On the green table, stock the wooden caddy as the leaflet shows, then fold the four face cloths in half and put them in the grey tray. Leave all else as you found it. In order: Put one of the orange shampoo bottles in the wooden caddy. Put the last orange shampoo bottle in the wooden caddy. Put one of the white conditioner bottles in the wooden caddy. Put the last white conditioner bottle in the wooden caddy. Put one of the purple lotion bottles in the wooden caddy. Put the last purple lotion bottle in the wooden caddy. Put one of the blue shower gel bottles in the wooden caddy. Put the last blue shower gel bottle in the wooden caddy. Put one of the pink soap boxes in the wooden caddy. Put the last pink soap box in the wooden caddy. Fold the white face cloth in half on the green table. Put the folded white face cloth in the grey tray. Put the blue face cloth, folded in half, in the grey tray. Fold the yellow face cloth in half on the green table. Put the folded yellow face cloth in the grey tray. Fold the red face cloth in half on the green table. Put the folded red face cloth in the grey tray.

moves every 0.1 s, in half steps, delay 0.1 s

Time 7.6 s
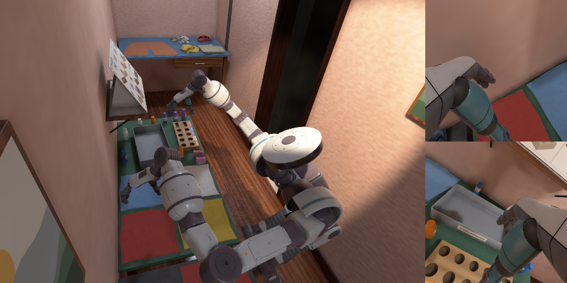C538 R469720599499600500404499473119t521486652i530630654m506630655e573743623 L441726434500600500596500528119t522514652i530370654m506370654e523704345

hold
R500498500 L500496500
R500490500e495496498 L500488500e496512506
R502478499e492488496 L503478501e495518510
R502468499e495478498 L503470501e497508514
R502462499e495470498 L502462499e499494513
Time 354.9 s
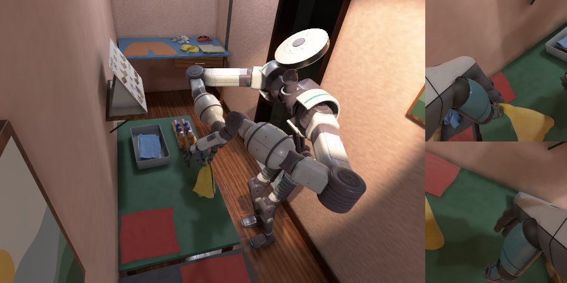C538 R500749511501599490400501498075t521510653i530605654m506606654e490669623 L508696463499600500598501519000t521456654i532437655m506436654e617650385

R507500487486490499500
R506500489486490499500
R508500489488490500500
R508498489488490500500
R509500488488490500500
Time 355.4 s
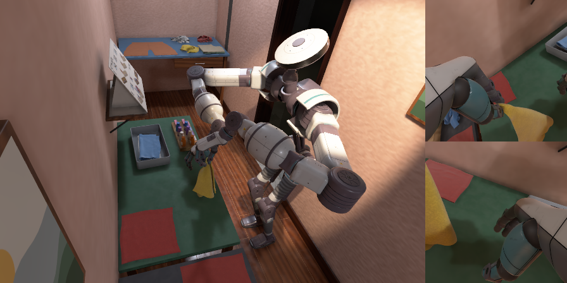C538 R502749507504598479401501488075t521510653i530605654m506606654e491672628 L508697463499600500598501519000t521456654i532437655m506436654e617650385

R509500488486490499500e504504521
R507500487486490499500e504502521
R506500489488490500500e506508522
R506498489488490498500
R506500491490492498500
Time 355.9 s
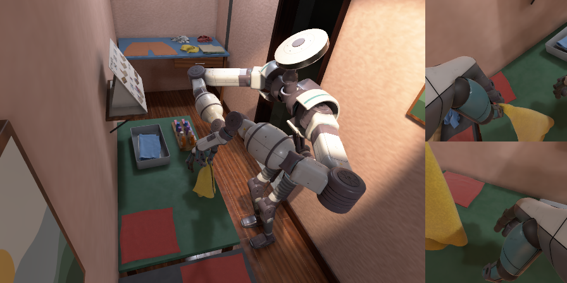C538 R504748503507595468403500478075t521510653i530605654m506606654e493674634 L508696463499600500598501519000t521456654i532437655m506436654e617650385

R504500493492494500500
R503500496494496501500
R502500498496496499500
hold
hold
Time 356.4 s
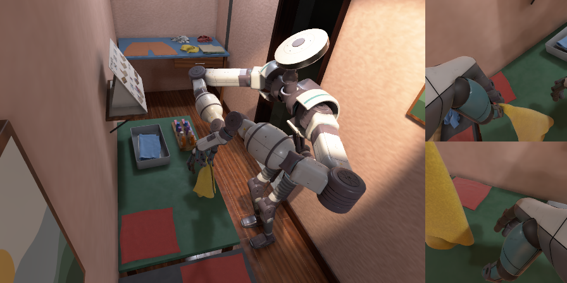C538 R505748501509593464404499473075t521510653i530605654m506606654e494675637 L508697463499600500598501519000t521456654i532437655m506436654e617650385

hold
R501500496
R502500490
R503502484
R504502478
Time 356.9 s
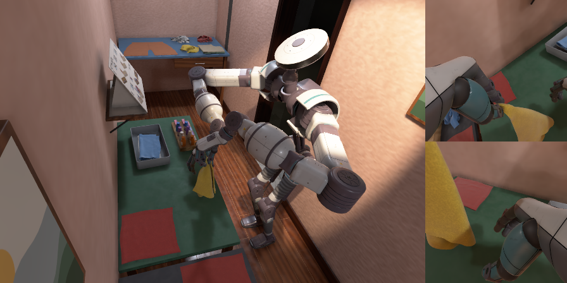C538 R506748500509593463404499473075t521510653i530605654m506606654e493676636 L508696463499600500598501519000t521456654i532437655m506436654e617650385

R506502473
R508500469e491502463
R509500467e492500462
R507500467e494504460
R507502467e496506462
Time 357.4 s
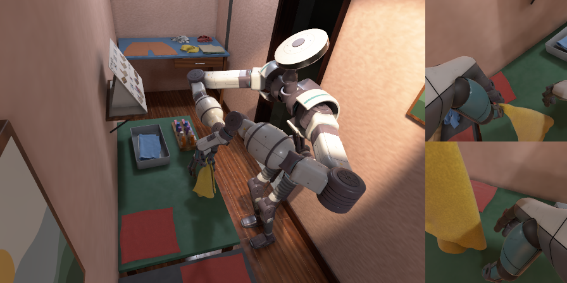C538 R507748492509593463404499473075t521510653i530605654m506606654e492677627 L508696463499600500598501519000t521456654i532437655m506436654e617650385

R509502467e496508462
R506500469e497506465
R508502471e497506467
R505500476e497504473
R504502480e498504479
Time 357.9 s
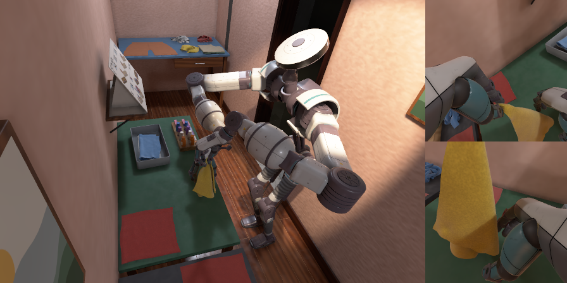C538 R510749484509593463404499473075t521510653i530605654m506606654e490679618 L508697463499600500598501520000t521456654i532437655m506436654e617650385

R502500488
R504500493
hold
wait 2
Rt500506500i500495500m500497500
Rt500507500i500494500m500495500
